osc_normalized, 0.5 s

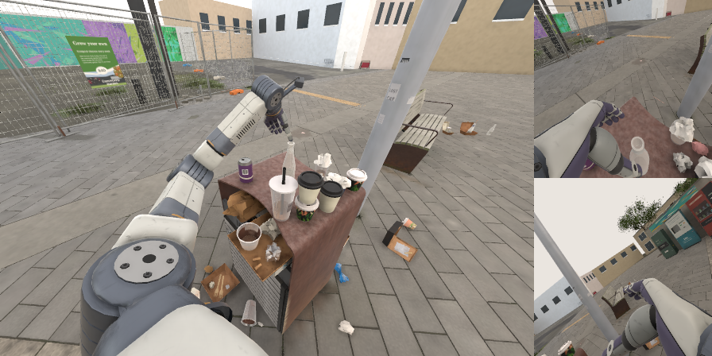R 408 -322 1089, 64 76 -11, 76 -59 29, 96, tips 15 -12 123, 21 106 124, 4 106 125, -13 107 122, -28 104 102. L 633 497 1142, 38 -23 -90, -51 -86 1, 85, tips 15 3 125, 21 -96 126, 4 -96 125, -12 -97 122, -27 -97 106. Head 46 36. Camera 111 63 1408, 56 59 -58, 72 -69 0

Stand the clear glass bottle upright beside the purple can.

[0.000, 0.000, 0.000, 0.000, 0.000, 0.000, -1.00, 0.000, 0.000, 0.000, 0.000, 0.000, 0.000, 0.000, 0.000, 0.000, 0.000, 0.000, 0.000, 0.000, 0.000, 0.000, 0.090, -0.080, -0.292, 0.000, 0.000, 0.000, -0.25, 0.001, -0.082, 0.001, 0.000, 0.088, 0.000, 0.000, 0.066, 0.000, 0.000, 0.068, 0.000, -0.001, 0.075, 0.021, 0.000, 0.000]
